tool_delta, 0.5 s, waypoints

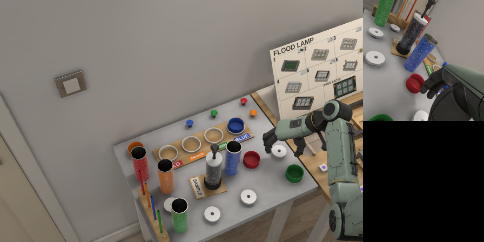R 328 1261 844, -1 100 1, -96 -1 26, 78, tips 20 7 149, 31 104 150, 8 104 150, -13 48 79. Camera 1339, -2 79 61, 100 2 0

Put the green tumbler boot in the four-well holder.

R545444517501501500500t500500500i500499500m500499500r500500500
